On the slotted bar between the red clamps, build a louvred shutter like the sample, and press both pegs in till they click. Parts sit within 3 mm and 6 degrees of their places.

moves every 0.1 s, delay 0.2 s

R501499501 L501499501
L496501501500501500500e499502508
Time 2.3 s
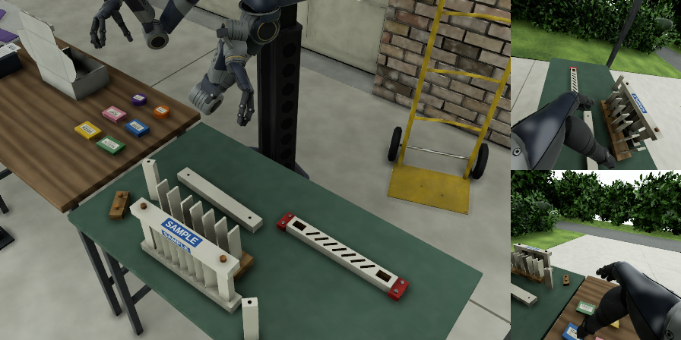C544 R382699610529580448441472424096t515488623i521606624m504606625r487607622l472604602e397735689 L475704520445563445421483559096t515512623i521394624m504394625r487393622l472396602e455738583

L487504502500503500500e498504519
L476507504499506499500e497505532
L466510505499508498500e503509537
L459512506499510498500e514514533
L456513506499511499500
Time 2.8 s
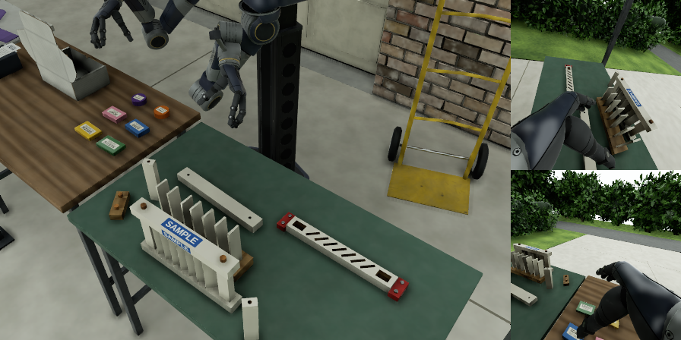C544 R382698610529580448441472424096t515488623i521606624m504606625r487607622l472604602e397735689 L467706521442563448425484564096t515512623i521394624m504394625r487393622l472396602e454739591

L455513506499511499500
L454513506499511499500
R501500500 L454514505499512498500
L454514505499512498500
L454513506499511499500
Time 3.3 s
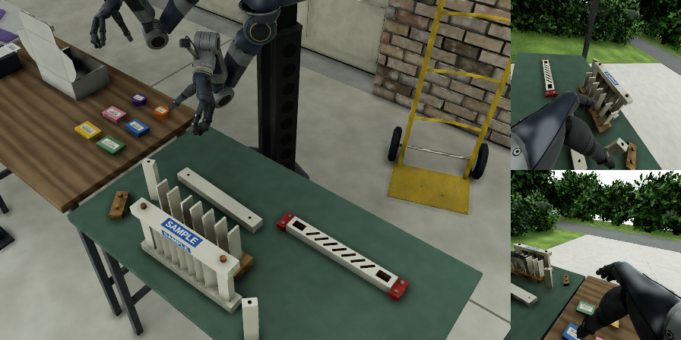C544 R382698611529580448441472424096t515488623i521606624m504606625r487607622l472604602e397735689 L441714524435564459439488578096t515512623i521394624m504394625r487393622l472396602e463746604

L454513506499511499500
L454513506498511499500
L454513506498512499500
L456512506499511498500
L459511505499510498500
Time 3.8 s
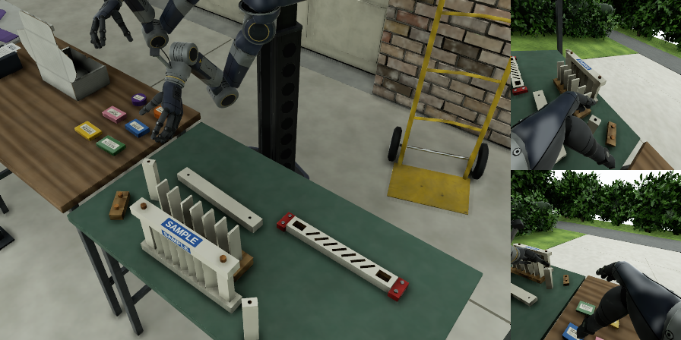C544 R382699610529580448441472424096t515488623i521606624m504606625r487607622l472604602e397735689 L415722527430566472457492590096t515512623i521394624m504394625r487393622l472396602e467748607

L466509504499508499500
L476507503499506500500
L487504502500504500500
L496501501
hold
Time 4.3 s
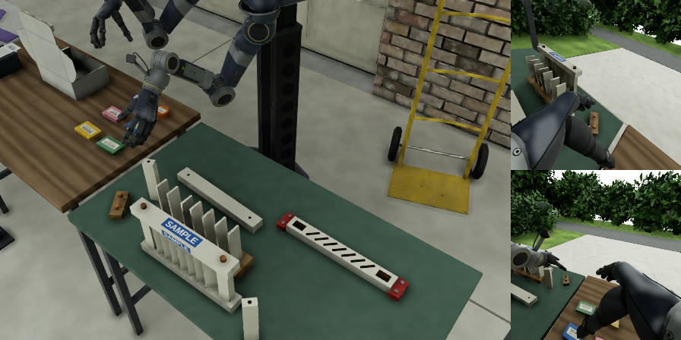C544 R381699611529580448441472424096t515488623i521606624m504606625r487607622l472604602e397735689 L396727530428567482471494596096t515512623i521394624m504394625r487393622l472396602e465747606

hold
hold
hold
L502499500
hold
L502499500
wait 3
B497503501
B490511505
B480522509
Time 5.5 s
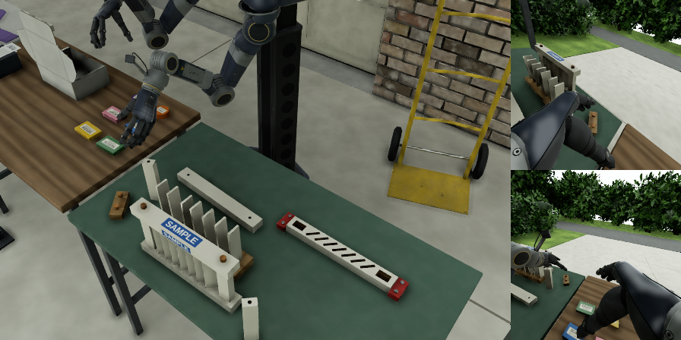C544 R382699611529580448441472424096t515488623i521606624m504606625r487607622l472604602e397735689 L396727530428567483472494596096t515512623i521394624m504394625r487393622l472396602e464746606

B470532513
L507499497500500501500 B463538516
L505499499 B460542518
B460543518
B462540516
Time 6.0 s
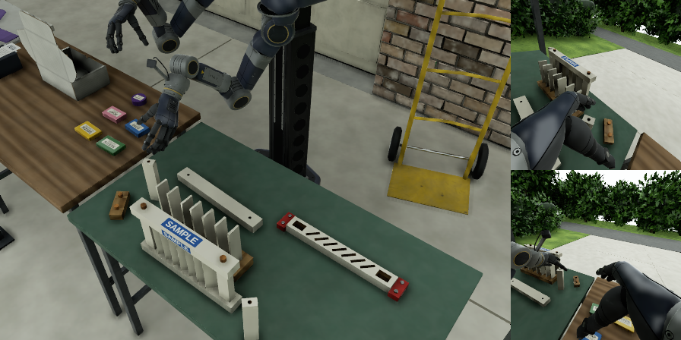C544 R400698601531580449444472422096t515488623i521606624m504606625r487607622l472604602e413735680 L418727521429567480468494595096t515512623i521394624m504394625r487393622l472396602e483747600

B468534514
B475526511
B485516507
B494506503
hold
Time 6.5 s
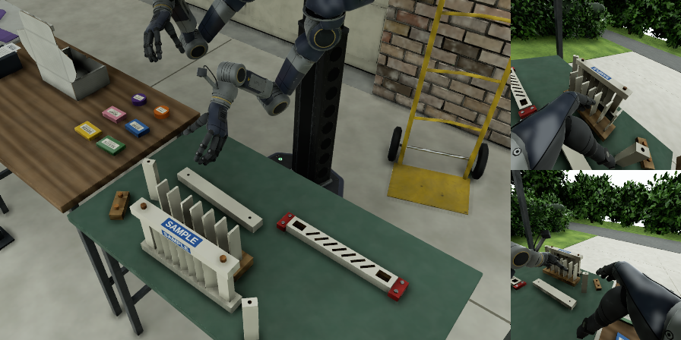C544 R431698588533580451449472419096t515488623i521606624m504606625r487607622l472604602e438735667 L453727509429567476463493593096t515512623i521394624m504394625r487393622l472396602e513746592

hold
hold
hold
hold
hold
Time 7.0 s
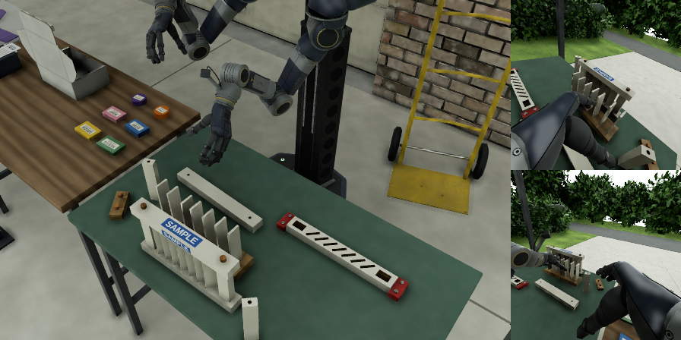C544 R431699587534580451449472419096t515488623i521606624m504606625r487607622l472604602e440735667 L454727509430567476462494592096t515512623i521394624m504394625r487393622l472396602e515746591

hold
hold
hold
hold
Lr500502501
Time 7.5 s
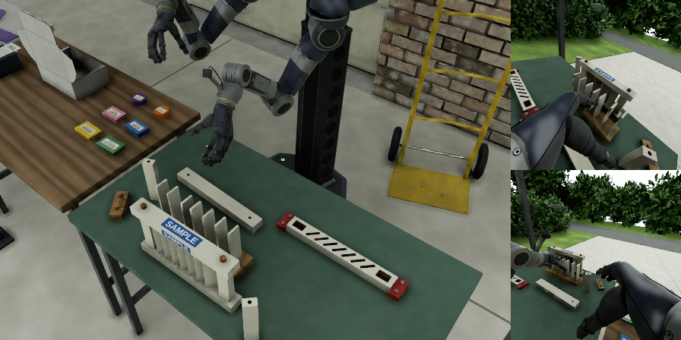C544 R432699587534580451449472419096t515488623i521606624m504606625r487607622l472604602e440735666 L455727509430567476462494592096t515512623i521394624m504394625r487393622l472396602e515746591

Li501500500m501500500r500525500l501510505
Li502500500m502500500r501555484l504540505
Lr502560458l507562484
Li502500500r502540445l506553457
Lr501514460l503526455
Lr501502483l500504471
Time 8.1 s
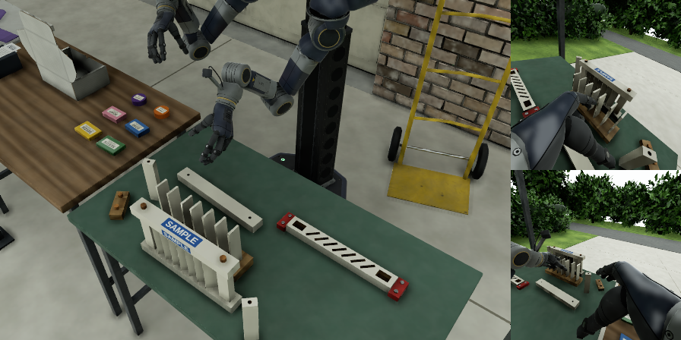C544 R432699587534580451449472419096t515488623i521606624m504606625r487607622l472604602e440735666 L455727509430567476462494592096t515512623i523395624m506394625r489454595l477448600e515746591

Lr501500496l500500493
L500501501500501500500t500495501i500508501m500505500l501500496
L495507505500503499500t500488501i500515501m500512500r500500499
L490515511499507498500i500514501m500512500
L486522521499511497500t500487500i500511500m500512500
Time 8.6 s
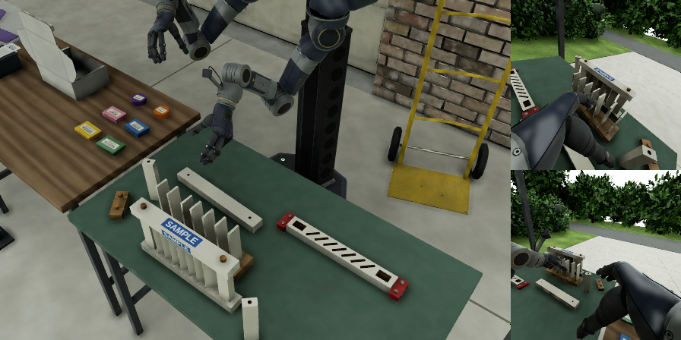C544 R432699587534580451449472419096t515488623i521606624m504606625r487607622l472604602e440735666 L454728509430567477463494593096t515510624i524399625m506396625r490460567l479462561e515747591

L484528528499514497500t500487500i500511500m500512500
L482531530499516498500t500486500i500511500m500512500
L482533527499517498500t500488500i500509500m500512500
L481534516499516498500t500495500m500505500
L478534503499516498500t500497500m501505500
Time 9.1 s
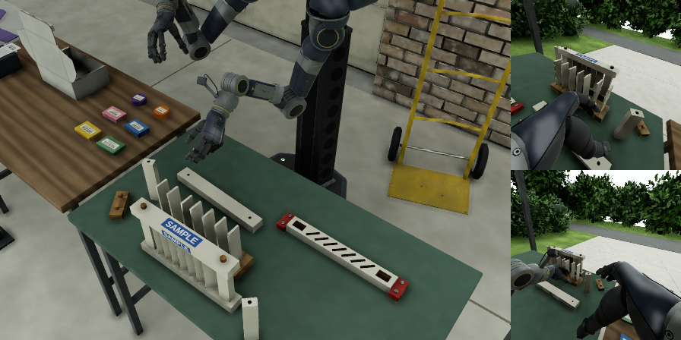C544 R432698587534580451449472419096t515488623i521606624m504606625r487607622l472604602e440735666 L445742522429570492486497599056t515489624i524419626m506416625r490460566l479461560e526752593

L476535488498516498500t500497500i500503500
L476534476498516498500t501486498i499508499m500508498r500499498l500499498
L479529471499513499500t500496500i500502500m500502500r500499500l500499500
L483522471499510499500t500502500i500498500m500499500
L488515476499507499500r500500501l500500501
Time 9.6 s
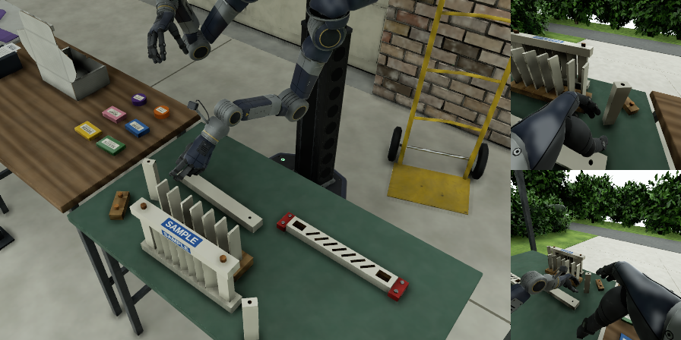C544 R432699587534580451449472419096t515488623i521606624m504606625r487607622l472604602e440735666 L433762519433574511516499599037t516478624i523427625m506425624r490460565l479461559e528752590

L492509482499504500500i500497500
L496504490
hold
hold
hold
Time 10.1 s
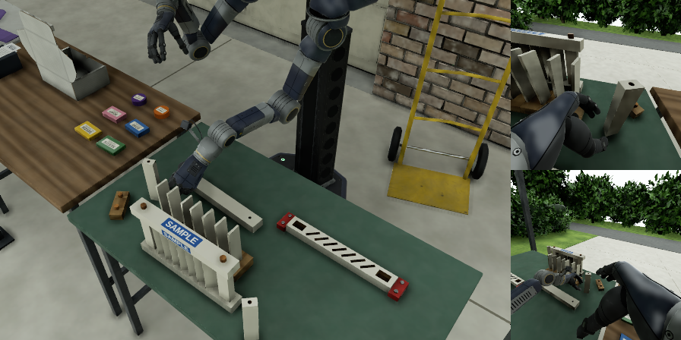C544 R432699587534580451449472419096t515488623i521606624m504606625r487607622l472604602e440735666 L427768510435574517525500597046t515483624i524423626m507423625r490459566l479461560e520749583

hold
L493503501500501500500
L485507502
L482509503
L483509504
L486507504
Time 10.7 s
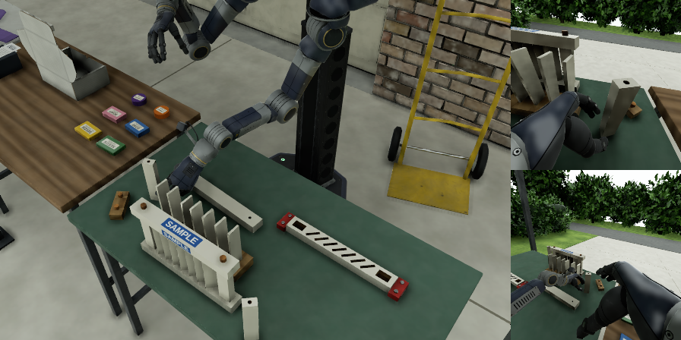C544 R432699587534580451449472419096t515488623i521606624m504606625r487607622l472604602e440735666 L423770510435574517526500597046t515483624i524423625m507423625r490459566l479461560e518748582

L489505504
L494503503
hold
hold
hold
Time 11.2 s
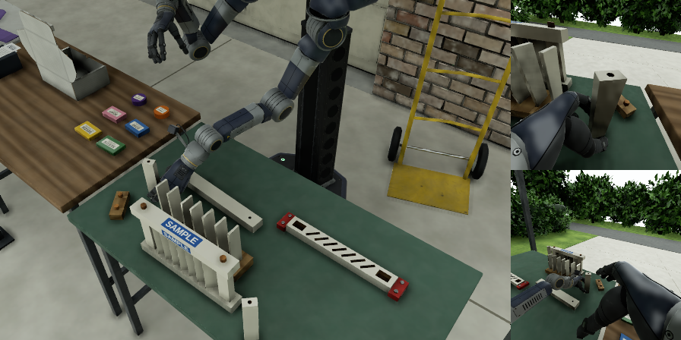C544 R432699587534580451449472419096t515488623i521606624m504606625r487607622l472604602e440735666 L417774512435574517526500597046t515483624i524423625m507423625r490459566l479461560e514746582

Lt500491500i500509500m500508500
Lt500488500i500512500m500512500
Lt500488500i500512500m500512500
Lt500491500i500506500
Lt500498500i500506500m500505500
Lt500502500i500501500m500501500
Lt501487496i499508497m499507497r500500499l500500499
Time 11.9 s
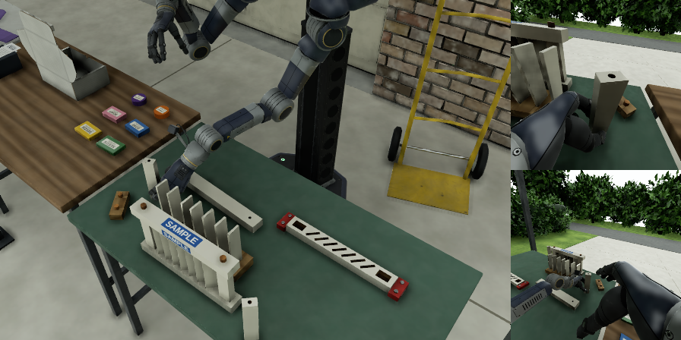C544 R432699587534580451449472419096t515488623i521606624m504606625r487607622l472604602e440735666 L417774512435574517526500597023t515472624i524434626m507434625r490459566l479461560e514746582

Lt503470488i498514494m499513494r500500497l501500497
Lt505461481i497519492m499518491
Lt505463482r500500497
Lt505463482i497520492m499519491r500500497l501500498
Ll500500498
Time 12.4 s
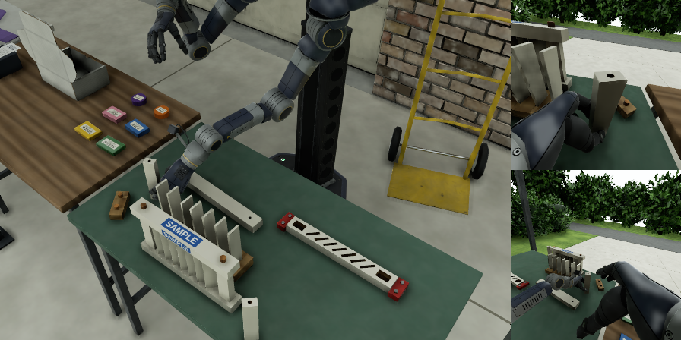C544 R432699587534580451449472419096t515488623i521606624m504606625r487607622l472604602e440735666 L417774512435574517526500597017t515469623i523438625m506437625r490459563l479461557e514746582

L501494500t504466484i498519493m498518492r500500497l500500498
L501487500t504469486i498517494m498516493r500500497l500500498
L502479500t503471488i498516495m499515494l500499498
L503474501t503474490i497514495m500513494r500499497l500499498
L508475501500501499500t503476491i497513496m500512495l500499498
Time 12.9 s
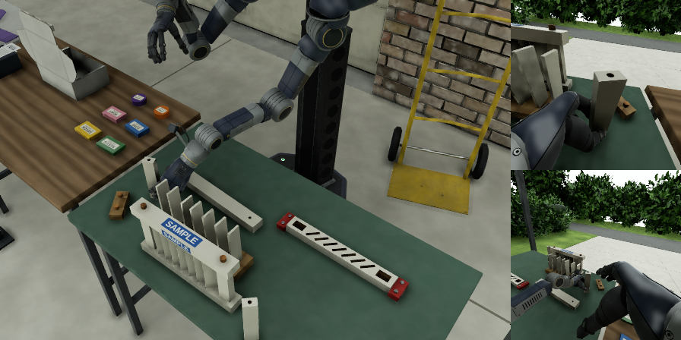C544 R432699587534580451449472419096t515488623i521606624m504606625r487607622l472604602e440735666 L417772512435574517526500597016t515469624i524438625m505437625r490460560l479461554e514745582

L516480502500502499500t502479492i498512496m499511495
L526484499501504499500t502480493i499511496r499499499l500499499
L537486496501505498500t502481494m499510496l500499499
L544486492501505498500t502480493r499499499
L548489488501506498500t502478492i498512496m500511495r500499499
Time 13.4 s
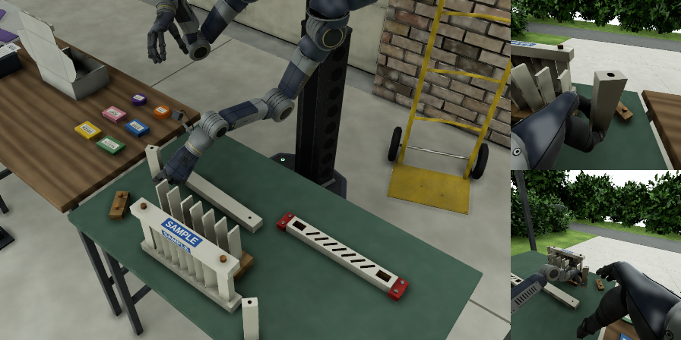C544 R432699587534580451449472419096t515488623i521606624m504606625r487607622l472604602e440735666 L424760512437575519529499596017t515469624i524437625m506437625r490459557l478459552e515746582

L550491484501506499500t503476491
L549494482501506499500t503473489i498514495m500513494
L548497480501506499500t503472489r500499500
L548498478501506500500i497514495e501498486
L548500477501505500500
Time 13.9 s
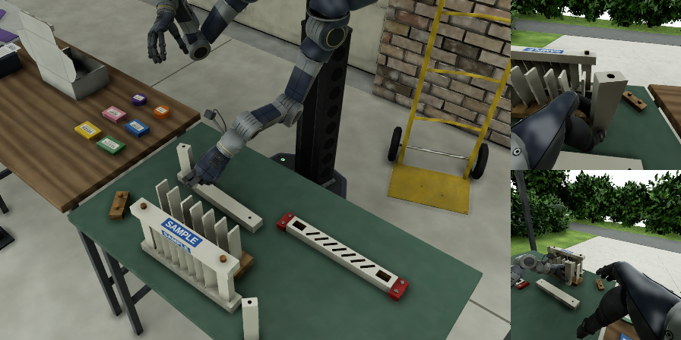C544 R432699587534580451449472419096t515488623i521606624m504606625r487607622l472604602e440735666 L449755505442577527538497592017t515470624i524438625m507437625r490457556l478458551e523749578

L546501477501505500500t503473489
L547502477501505500500t503474490i498513496
L547502477500505500500
L547503478500505500500
L547504479500506501500t503475491m498512495
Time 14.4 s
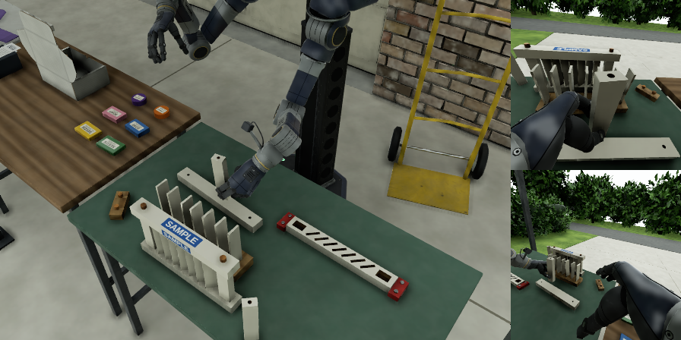C544 R432699587534580451449472419096t515488623i521606624m504606625r487607622l472604602e440735666 L475755493445576534547495588017t515469624i523438625m507437625r490457556l478458551e524748568

L548505480500506501500t503476491m498511495
L548506481499505501500t503477492i498512496
L549507483499505501500t503478492
L549508485499505501500
L546509488499505501500
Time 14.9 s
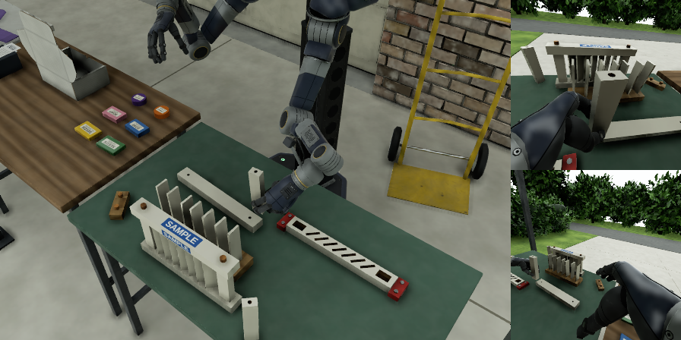C544 R432699587534580451449472419096t515488623i521606624m504606625r487607622l472604602e440735666 L498758483447575539555496583017t515469624i523438625m506437625r490457556l478458551e530743554

L541509491499505501500t503477492
L533508494499504501500t502476491i499513495
L525506496499502501500
L515504499
L506500500499501500500
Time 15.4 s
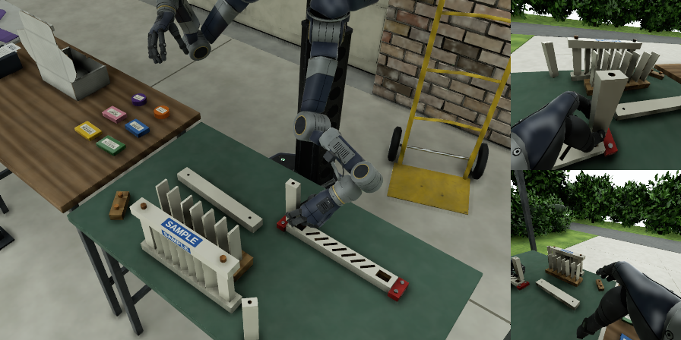C544 R432698587534580451449472419096t515488623i521606624m504606625r487607622l472604602e440735666 L524763475449574543563499577017t515469624i523438625m506438625r490457556l478458551e541738542

L501499501t503475490m500512495
hold
hold
hold
hold
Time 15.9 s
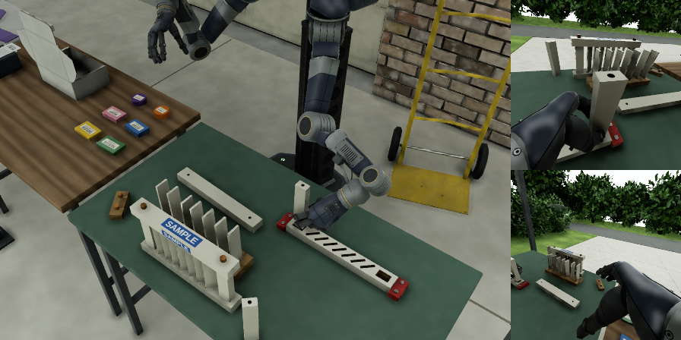C544 R432699587534580451449472419096t515488623i521606624m504606625r487607622l472604602e440735666 L528765475449574543565500576017t515469624i524438625m506437625r490457556l478458551e543737540

hold
hold
L499498502
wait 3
L500500501500499500500
L500501501500498500500
L500502501500497500500
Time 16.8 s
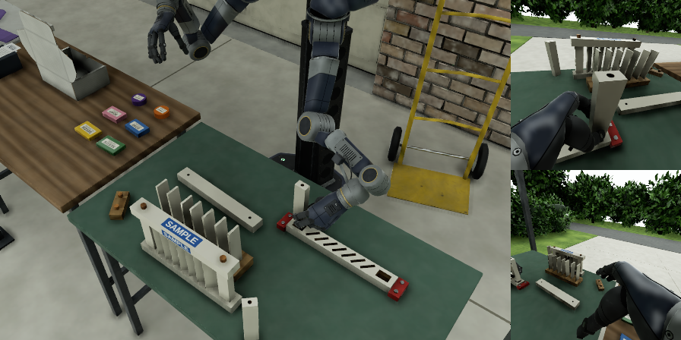C544 R432698587534580451449472419096t515488623i521606624m504606625r487607622l472604602e440735666 L527765475449574543564500576017t515469624i524438625m506437625r490457556l478458551e543737541

L500502501500497500500
L500503502500498500500
L500504502
L500504501
L500505501
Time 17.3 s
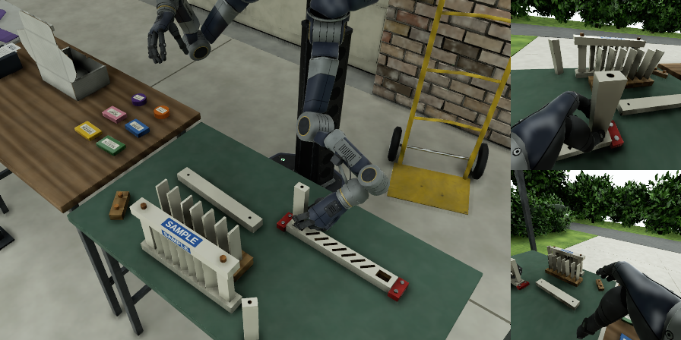C544 R432699587534580451449472419096t515488623i521606624m504606625r487607622l472604602e440735666 L527766475447574541561500579017t515469624i524438625m506437625r490457556l478458551e542738542

L501506501
L500506501
L500505501
L500504502
hold
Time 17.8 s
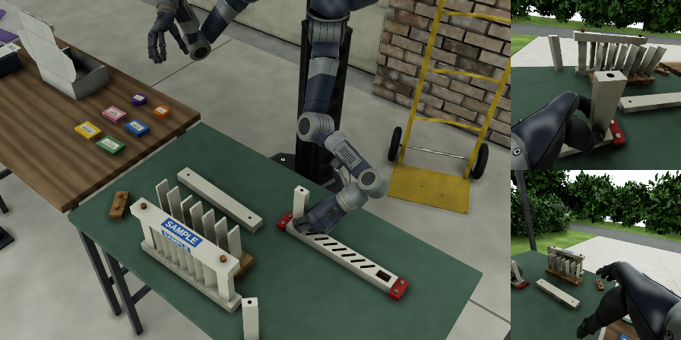C544 R432699587534580451449472419096t515488623i521606624m504606625r487607622l472604602e440735666 L527770475447574541561500579017t515469623i524438625m506437625r490457556l478458551e543739543

L500500501
hold
Lt503474490i498514495
hold
hold
Lt502487496i498507498m500506498
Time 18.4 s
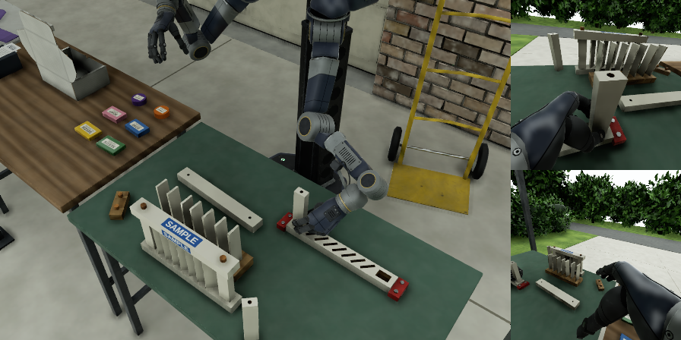C544 R432698587534580451449472419096t515488623i521606624m504606625r487607622l472604602e440735666 L527771475447574541561500579017t515469624i524438625m506437625r490457556l478458551e543739543

Lt499500500i499500500m500501500
Lt500501500i500498500m500499500
Lt500502500i500497500m500497500
Lt500503500i500496500m500496500
Lt500508500i500492500m500492500r500501502l500501501
Lt500509500i500491500m500491500r500500504l501503503
Lt500507500r500501505l501502505
Lr500503505l500501503
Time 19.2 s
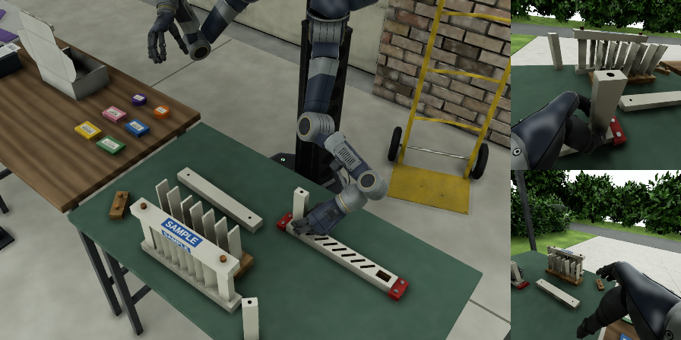C544 R432699587534580451449472419096t515488623i521606624m504606625r487607622l472604602e440735666 L527771475447574541561500579027t515474624i524433625m507432625r490457556l478459551e543739543

Lr500503504l500500502
L504496498r500502503l500500502
L511492493r500500502
L517486488500499500500r500500502
L520481485r500500502l501500502
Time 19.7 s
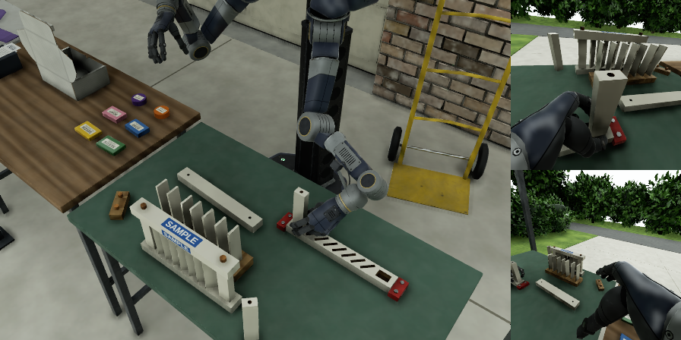C544 R432698587534580451449472419096t515488623i521606624m504606625r487607622l472604602e440735666 L528771474447574541561500579041t515481624i524426625m507425625r490460563l478461556e543739542

L517474485501497498500
L510464488503493496500
L503456491504490496500l500500501
L498450492504488495500l500500501
L493448493504487495500e484485490
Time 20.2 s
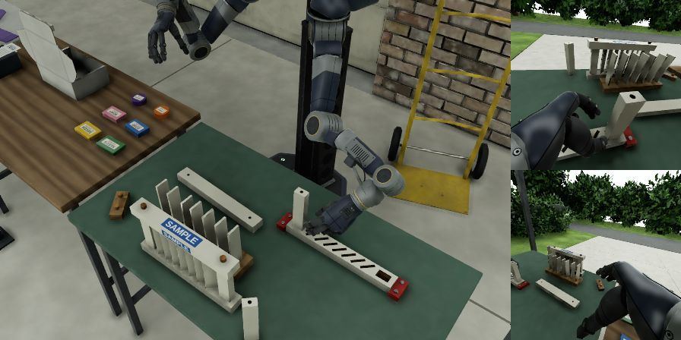C544 R433698587534580451449472419096t515488623i521606624m504606625r487607622l472604602e440735666 L536761467447575540558497581041t515481624i524426625m507425625r490460566l479461558e547732534

L489449495504485495500
L483453498504483495500
L477459501503483495500
L471465505501483496500
L467471509500482496500
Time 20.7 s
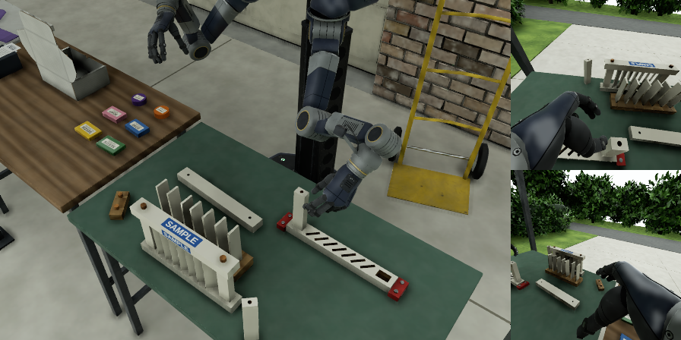C544 R432699587534580451449472419096t515488623i521606624m504606625r487607622l472604602e440735667 L531733462445577531531485594041t515481624i524426625m507425625r490460566l479461559e539725531

L462479513499482496500
L458485515498482497500
L455491517498483498500
L452496520497483498500
L450500521496483498500
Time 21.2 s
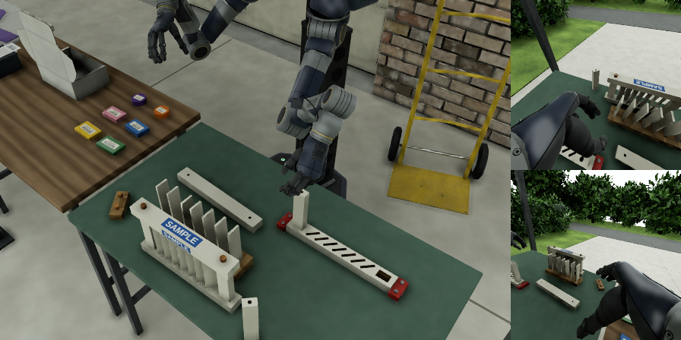C544 R432699587534580451449472419096t515488623i521606624m504606625r487607622l472604602e440735666 L515719465444582513501485599041t515481624i524426625m507425625r490460566l479461559e524728538

L450503522495483498500
L450505522495483499500
L450507522495484500500
L451509521494484501500
L452511521493484502500
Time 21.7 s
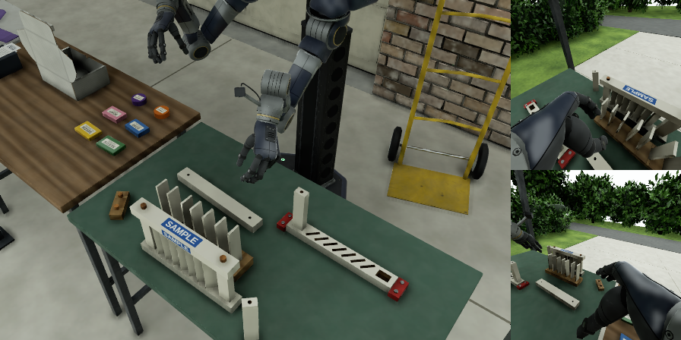C544 R432699587534580451449472419096t515488623i521606624m504606625r487607622l472604602e440735666 L485719476447584486466493594041t515481624i524426625m507425625r490460566l479461559e513736556

L452513522493484503500
L452515522493484504500
L454518521492484505500
L456520520490485506500
L460520519490487506500
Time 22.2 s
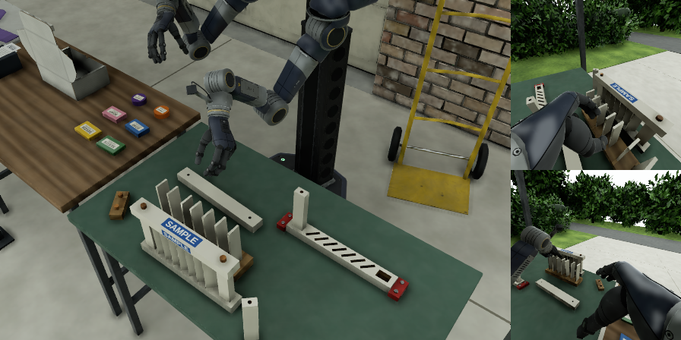C544 R432698587534580451449472419096t515488623i521606624m504606625r487607622l472604602e440735666 L458726486452578461440503580041t515481624i524426625m507425625r490460566l479461559e508739570

L466519516492489506500
L473516513493491505500
L481513510494493504500
L489508506496496503500
L496503502
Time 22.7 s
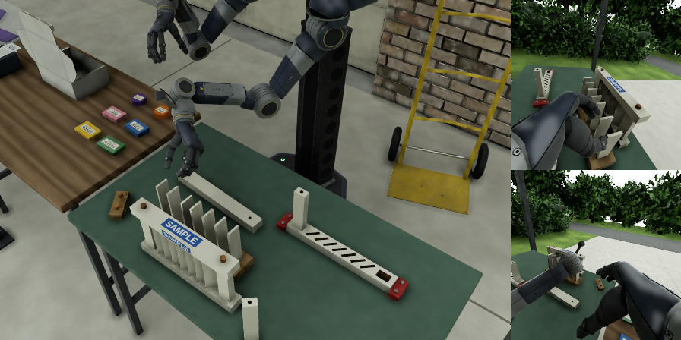C544 R432699587534580451449472419096t515488623i521606624m504606625r487607622l472604602e440735667 L438736495457566438423508563041t515481624i524426625m507425625r490460566l479461559e503736576

L500500501
hold
hold
hold
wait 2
L502500499
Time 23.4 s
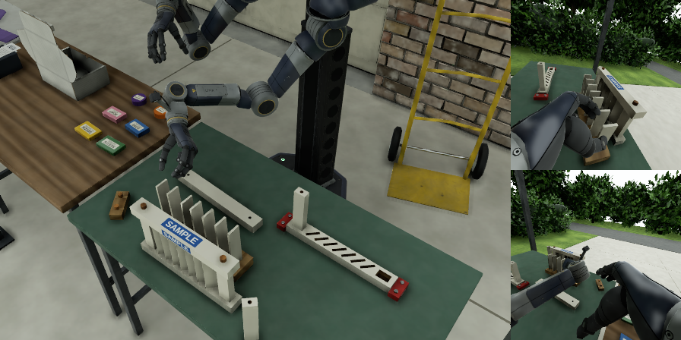C544 R432699587534580451449472419096t515488623i521606624m504606625r487607622l472604602e440735667 L434738496457562434420508560041t515481624i524426625m507425625r490460566l479461559e502735576

hold
hold
hold
L499504496t500496501i500505500m500505500
L496509492501500501500
L495511490t500496500i500505500m500505500
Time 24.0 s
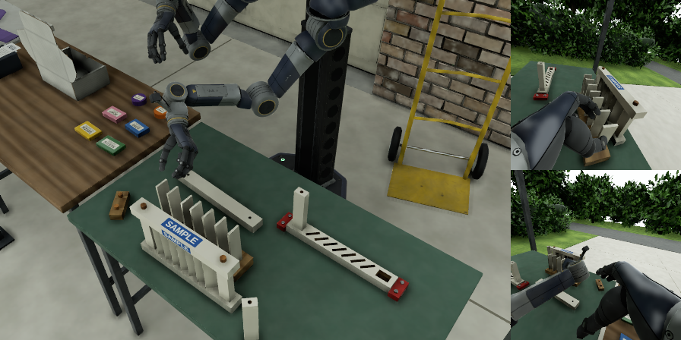C544 R432699587534580451449472419096t515488623i521606624m504606625r487607622l472604602e440735667 L434739496457562434420508560041t515481624i524426625m507425625r490460566l479461559e502735576

L496511490t500495500i500505500m500505500
L497510492i500502500m500502500
L497507495t501484496i499507498m499507497r500499498l500500499
L498503497t500497500i500502500m500502500r500499500l500500501
Lt501487496i499508498m499507498r500499499l500500499
